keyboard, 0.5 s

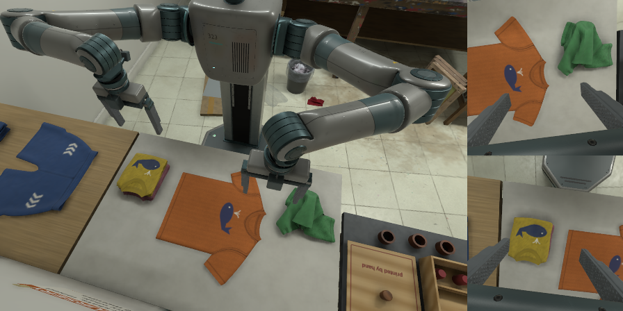R -310 605 487, 0 100 0, 96 0 -27, 123. L 87 612 256, 0 100 0, 97 0 -23, 123. Base. Camera 875, -2 85 52, 100 2 0

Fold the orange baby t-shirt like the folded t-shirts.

R> d10 f24 s50 e13 x13 L> a10 f25 s14 q13 x13
